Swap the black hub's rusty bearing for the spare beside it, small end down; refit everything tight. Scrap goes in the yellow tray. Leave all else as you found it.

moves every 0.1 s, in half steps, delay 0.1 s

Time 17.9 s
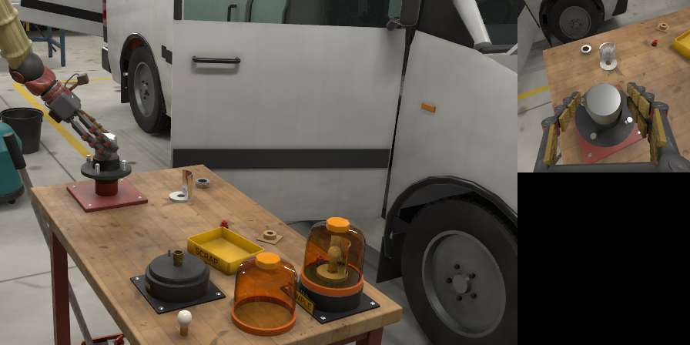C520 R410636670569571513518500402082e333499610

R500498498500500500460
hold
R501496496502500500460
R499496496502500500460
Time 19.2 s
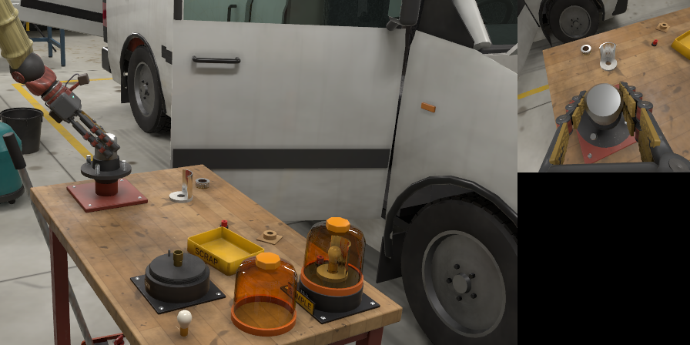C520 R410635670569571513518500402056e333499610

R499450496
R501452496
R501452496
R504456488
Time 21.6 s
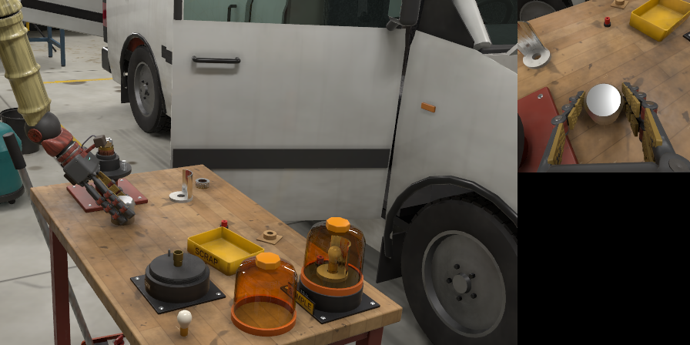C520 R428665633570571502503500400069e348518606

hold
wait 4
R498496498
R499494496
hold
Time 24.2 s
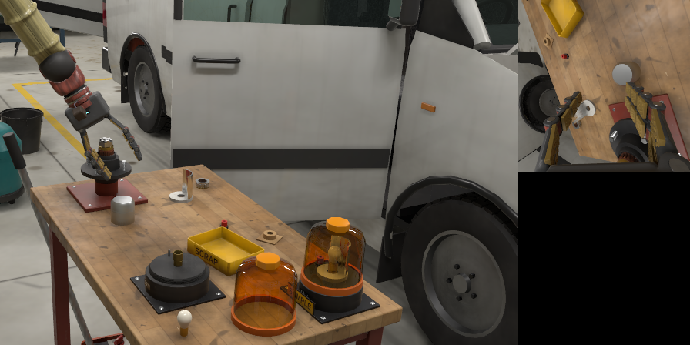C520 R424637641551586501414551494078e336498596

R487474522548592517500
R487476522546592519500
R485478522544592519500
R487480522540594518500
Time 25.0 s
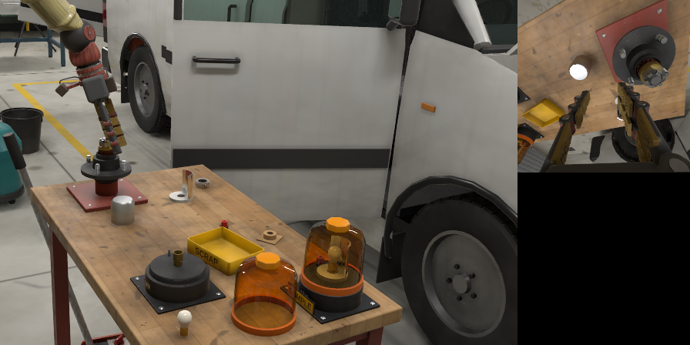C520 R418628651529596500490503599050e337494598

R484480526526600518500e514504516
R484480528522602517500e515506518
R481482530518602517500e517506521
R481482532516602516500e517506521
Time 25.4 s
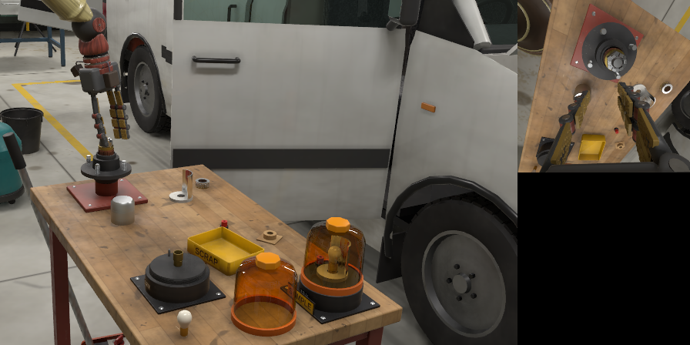C520 R415625658517599500560490579050e339494600

R481482534514602516500e519506523
R479486535510602516500e520508527
R479494535506592515500e522510530
R481504532504578513500e522514530
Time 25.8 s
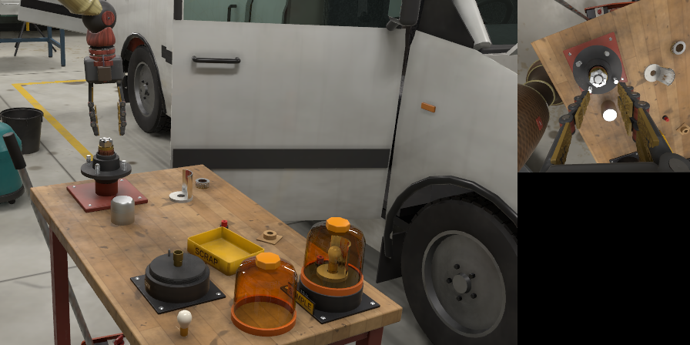C520 R411622666505600499599495516050e342495604

R487504516503548508500e517510521
R493500503e509506509
R499496496502504500500e505502505
R499496496e505504507
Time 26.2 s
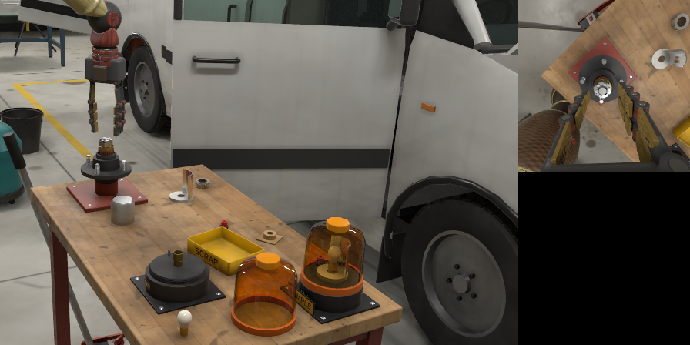C520 R409623669500600500599500487050e344497607

Re505504507
hold
hold
R496512499500486500497
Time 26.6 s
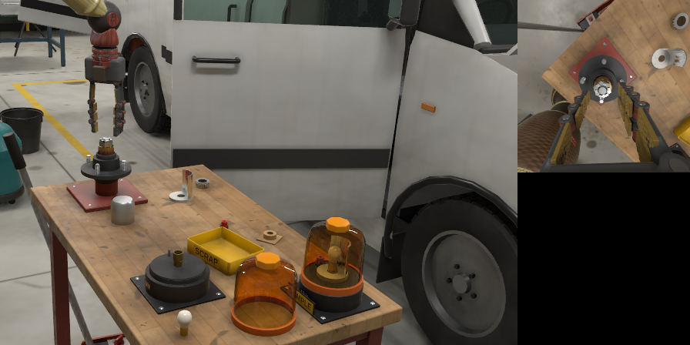C520 R409623669500600500599500486050e344497607

R496528499500476500500
R496534499500476500500
R496528499500484500500
R496514499500492498500
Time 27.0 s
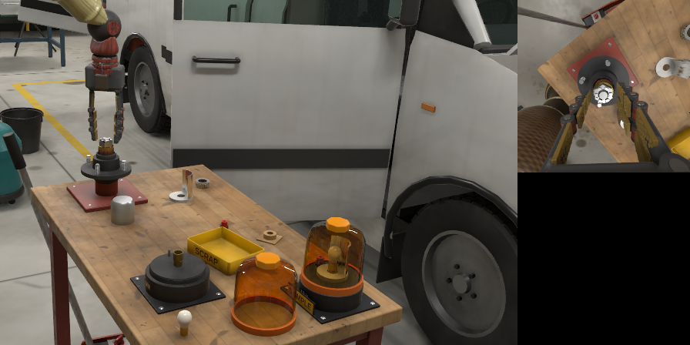C520 R408629670500600500600500501047e346499609

hold
hold
R499496496502500500473
hold
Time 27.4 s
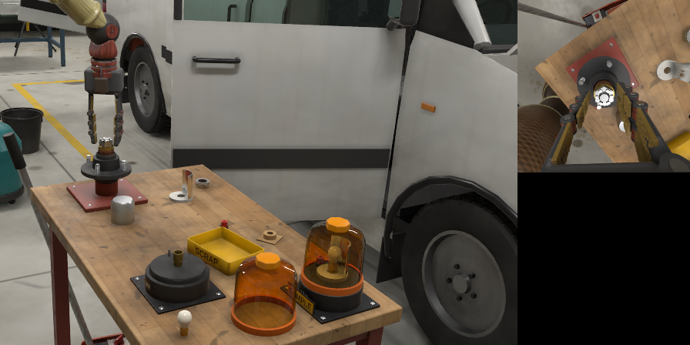C520 R408631670500600500600500503047e346499610

R500498498500500500500
R498498498
R498498498
hold
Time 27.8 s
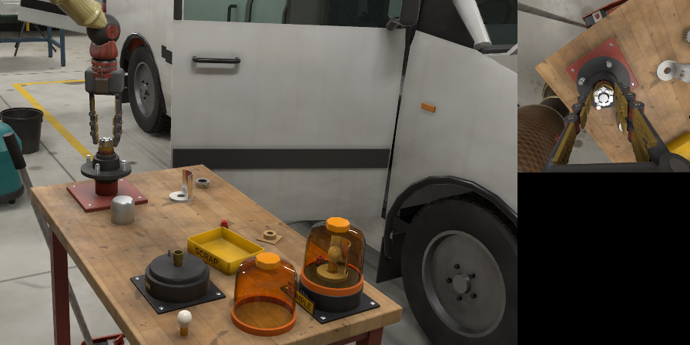C520 R408631670500600500600500503036e347499610

hold
hold
hold
hold
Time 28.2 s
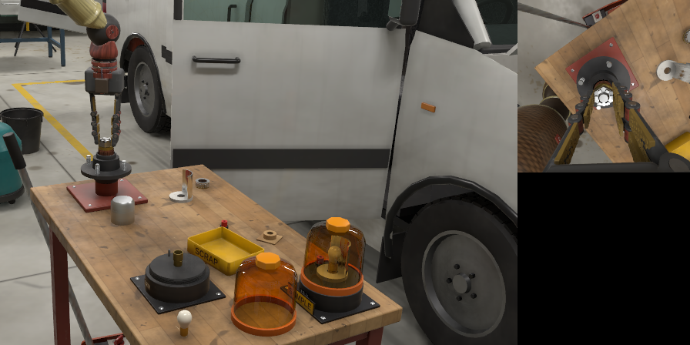C520 R408631670500600500600500503031e347499610

hold
hold
R498496498500456500500
R498496498500412500500
R498496498500392500500
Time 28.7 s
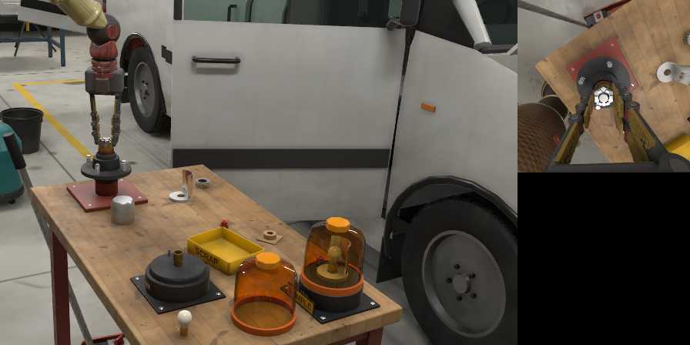C520 R408631670500600500599500514031e347499610

R498496498500392500500
R498496498498392500500
R498496498498392500500
R500496498500392500500
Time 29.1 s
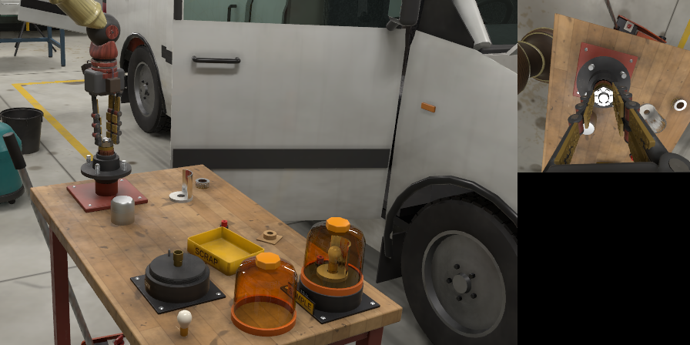C520 R408631670500600500560500580031e347499610

R500496498500392500500
R500496498498392498500
R500496498498392498500
R500496500498392498500
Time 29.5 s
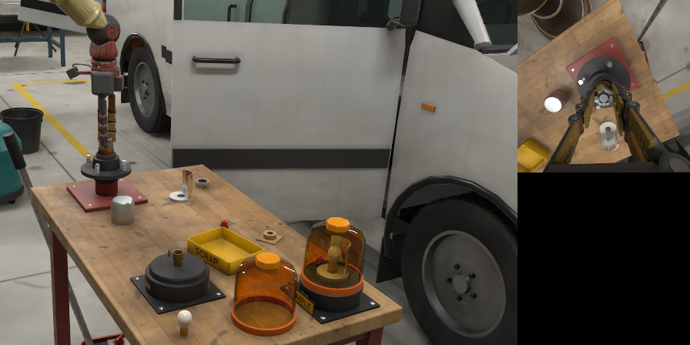C520 R408631670500600500486500599031e347499610

R500496500498392498500
R500496500498392498500
R500496500498392498500
R500496500498392498500
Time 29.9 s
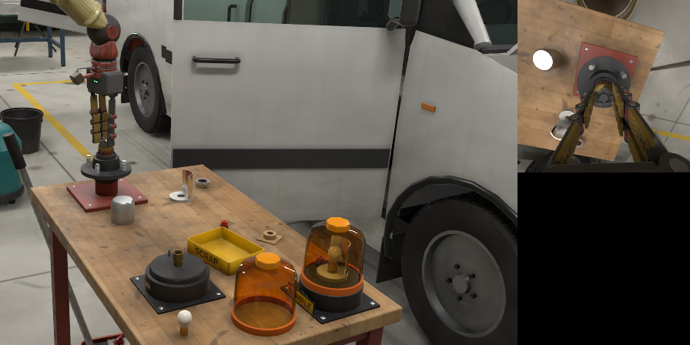C520 R408631669499600500420499559031e347499610

R500496500500392498500
R498496502500392498500
R498496502500392498500
R498496502500392498500
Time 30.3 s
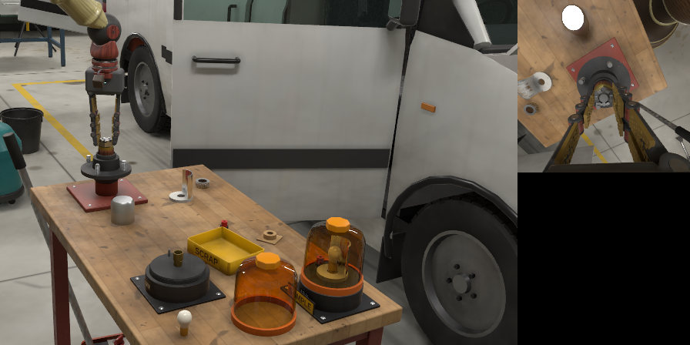C520 R408631669499600500401499485031e347499610

R498496502500392498500
R498496502500392498500
R496496499500392498500
R496496499500392498500
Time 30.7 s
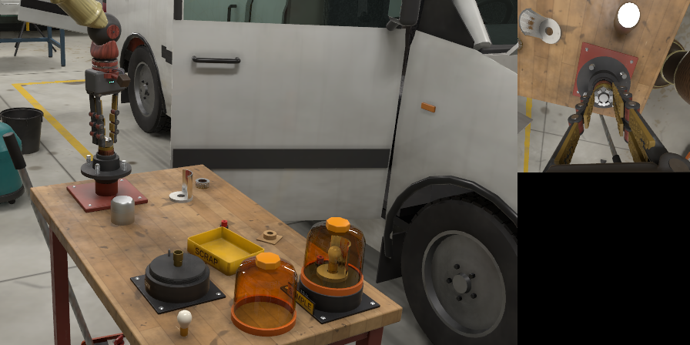C520 R408631669500600500441499419031e347499610

R496496499500396500514
R496496499500418500500
R496496499500442500500
R496496499500470500500
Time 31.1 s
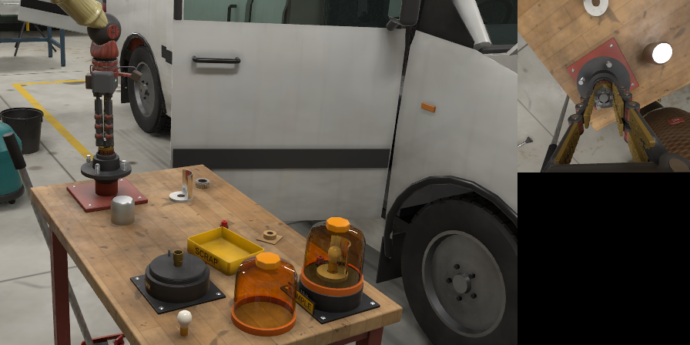C520 R408631670500600500509500400031e347499610

hold
hold
hold
hold
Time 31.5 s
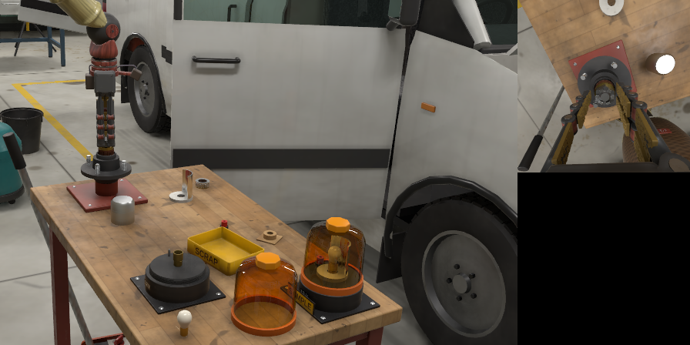C520 R408630670500600500522500403045e347499610

hold
hold
R498498498502546500500
R498498498502592500500
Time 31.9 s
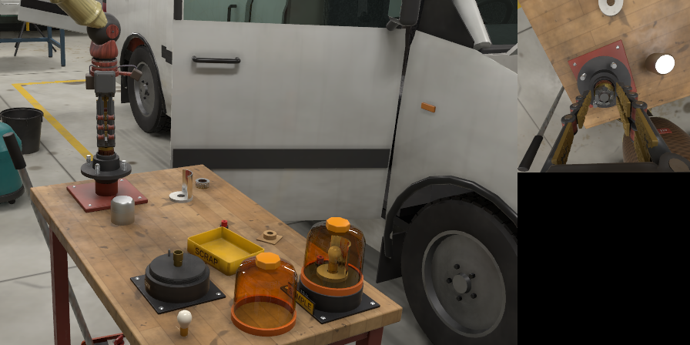C520 R408631670500600500519500402045e347499610

R499496496500612500500
R498496498500612500500
R498496498500614500500
R498496498502614500500
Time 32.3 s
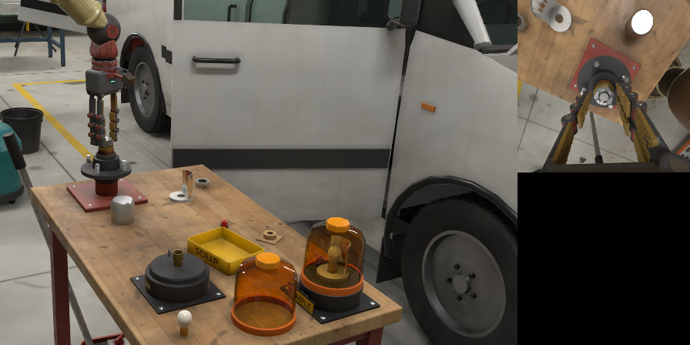C520 R408631670500600500442500418045e347499610

R498496498502614500500
R499496496500614500500
R499496496500614500500
R498498498500614500500
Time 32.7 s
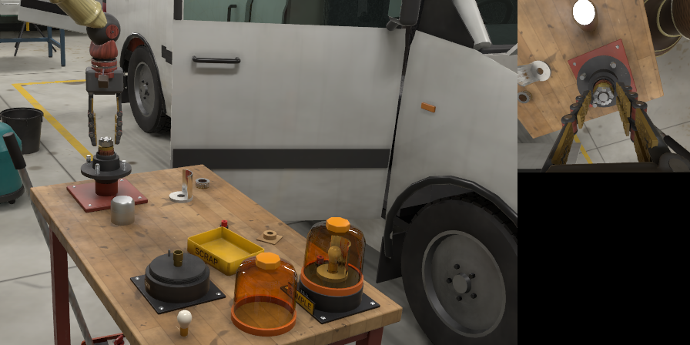C520 R408630670500600500401500489045e347499610

R498498498502614500500
R500496498502612500500
R498496498500612500500
R498496498500614500500
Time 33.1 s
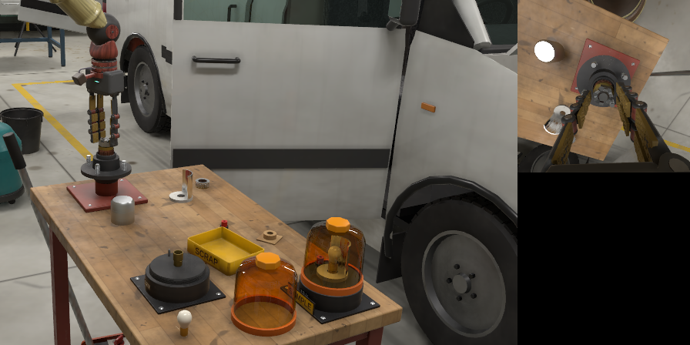C520 R408631670500600500424500566045e347499610

R498496498502614500500
R498496498502614500500
R499496496502614500500
R498496498500614500500
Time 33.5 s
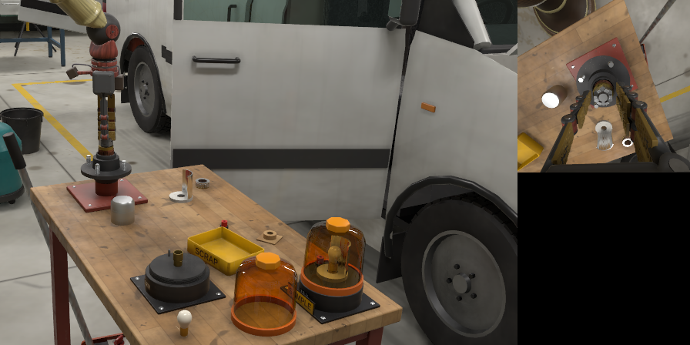C520 R408631670500600500498500600045e347499610

R498496498500614500500
R498498498502614500500
R498496498502614500500
R499496496502614500500
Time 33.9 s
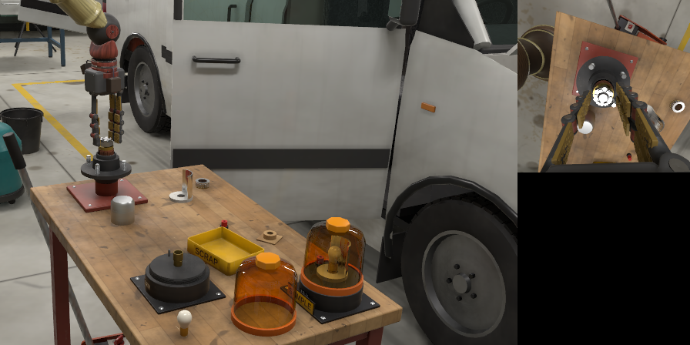C520 R408631670500600500573500568045e347499610

R498496498500612500500
R498498498500610500475
R498496498502594500500
R498496498502570500500
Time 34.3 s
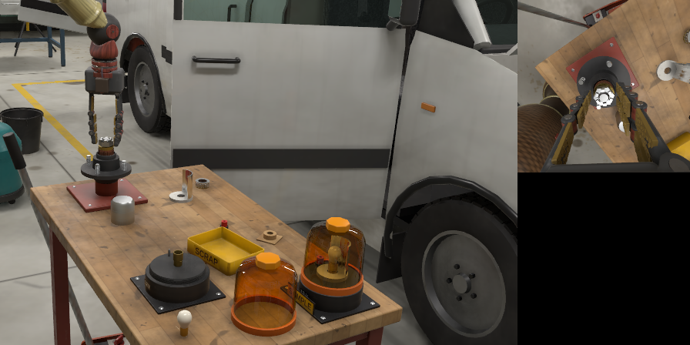C520 R408631670500600500600500494045e347499610

R498496498500538500500
hold
hold
hold
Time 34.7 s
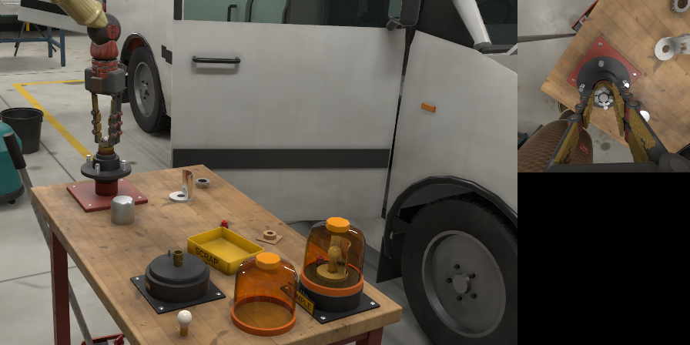C520 R408631670500600500596500471032e347499610

hold
hold
R496496497500454500500
R496496497500408500500
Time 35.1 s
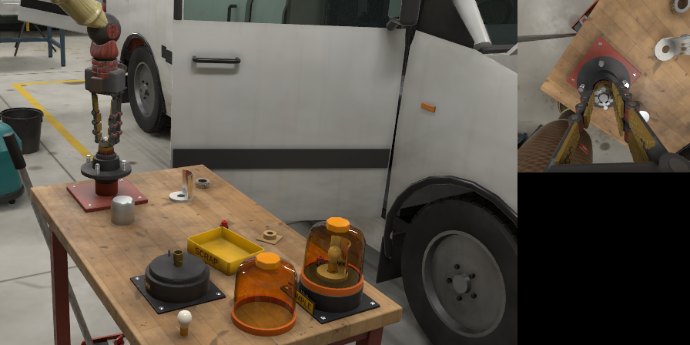C520 R408631670500600500597500474031e347499610

R499496496500388500500
R499496496500386500500
R499496496500386498500
R498496498500386498500
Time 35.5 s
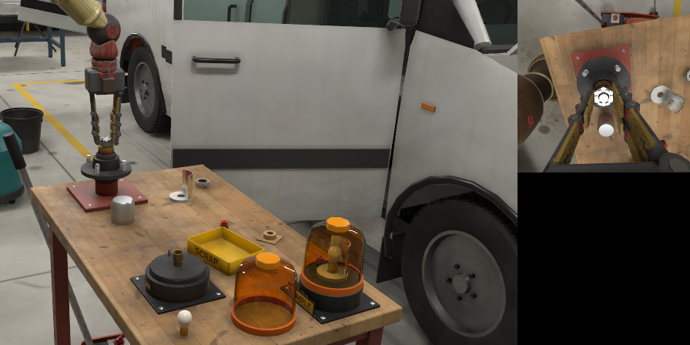C520 R408631670500600500585500552031e347499610

R498496498498386498500
R500496498500386498500
R500496498500386500500
R500496498498386498500
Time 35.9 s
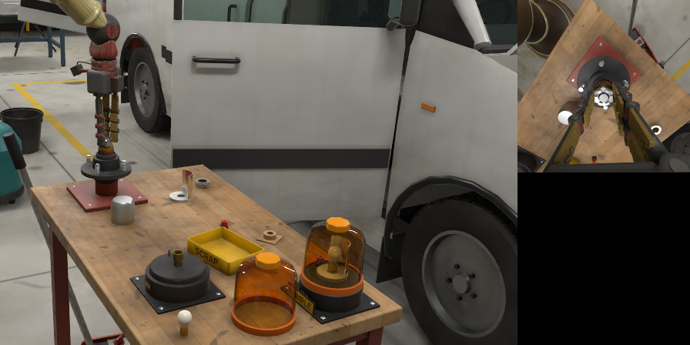C520 R408630670500600500519500598031e347498610

R500496498500386498500
R500496500500386500500
R500496500498386500500
R500496500500386498500
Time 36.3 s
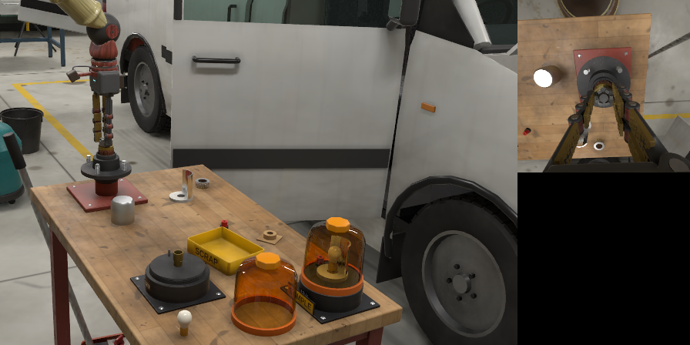C520 R408630669500600500440500580031e347498610

R500496500500386498500
R500496500498386498500
R500496500500386498500
R498496502500386498500
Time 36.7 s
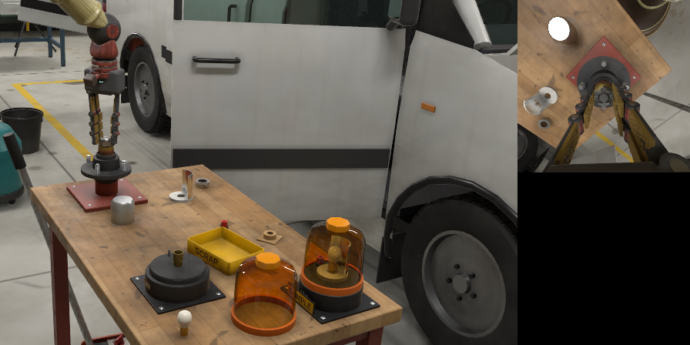C520 R408630669499600500400499509031e347498610

R498496502500386498500
R498496502500386498500
R498496502500386498500
R498496502500386498500
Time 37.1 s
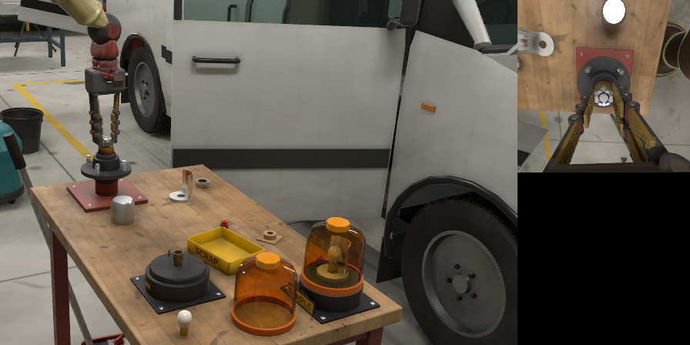C520 R408630669499600500426499433031e347498610

R496496499500386498500
R496496499500388498514
R496496499500406498500
R496496499500430498500
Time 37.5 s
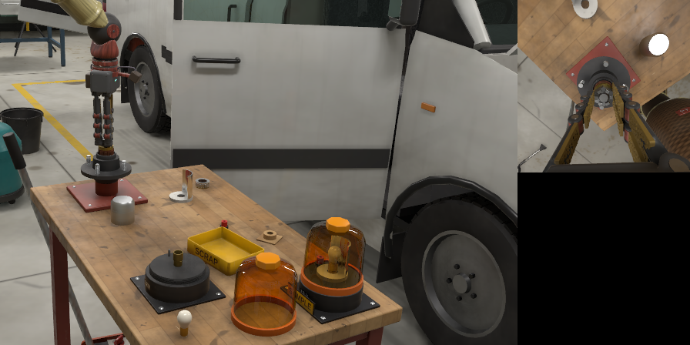C520 R408630670500600500498500400031e347498610

R496496499500460500500
hold
hold
hold
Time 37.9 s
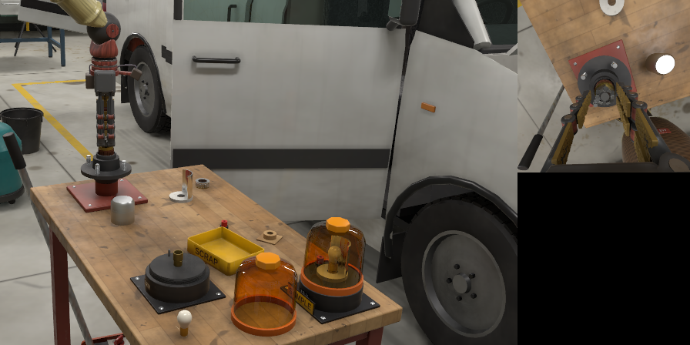C520 R408630670500600500523500403045e347498610

hold
hold
hold
R498496498500546498500
R498496498502592500500
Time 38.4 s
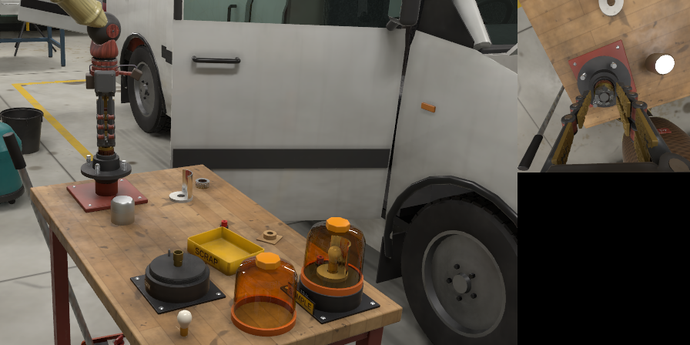C520 R408630670500600500522500403045e347498610

R498498498502612500500
R499498496500614500500
R499496496500614500500
R498496498502614500500
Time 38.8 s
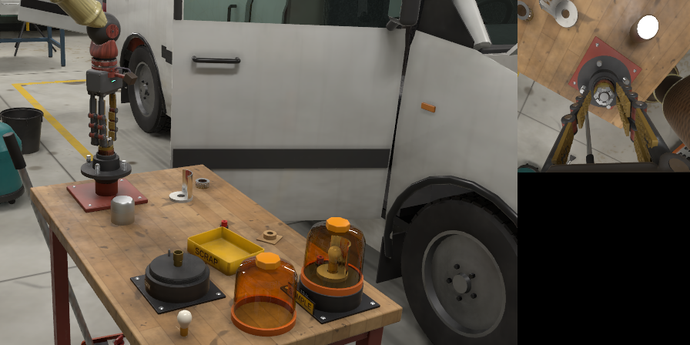C520 R408630670500600500451500413045e347498610

R498496498502614500500
R498498498500614500500
R498496498500614500500
R498496498500614500500
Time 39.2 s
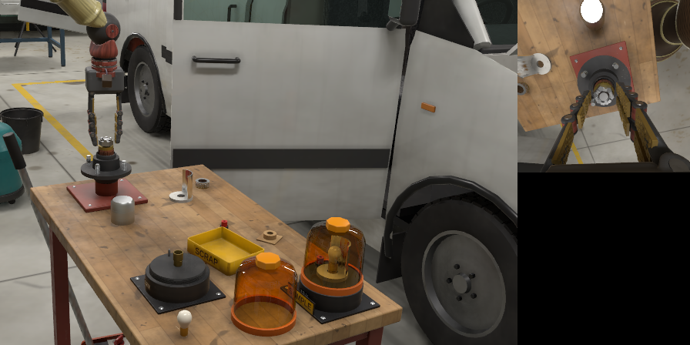C520 R408630670500600500402500478045e347498610

R498496498502614500500
R499498496502614500500
R499496496502614500500
R498496498500612500500
